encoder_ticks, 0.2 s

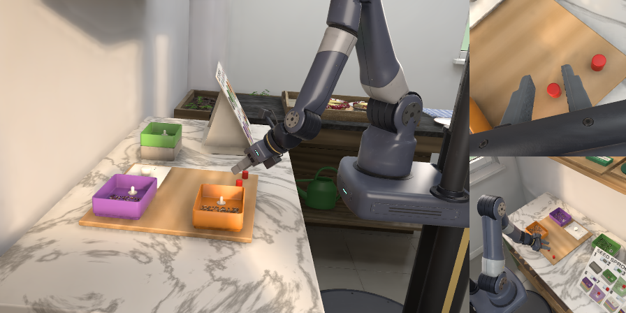R joints -30 38 120 82 -39 150, 457 68 70, 63 -36 -69, -50 -86 0, 34. Torso joints 470. Base. Camera 441 1132 466, 3 -95 -33, -100 -5 7
1705,2486,3416,2985,1600,3759,34,470,0,0,2048

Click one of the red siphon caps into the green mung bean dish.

1706,2528,3412,2946,1598,3811,34,470,0,0,2048
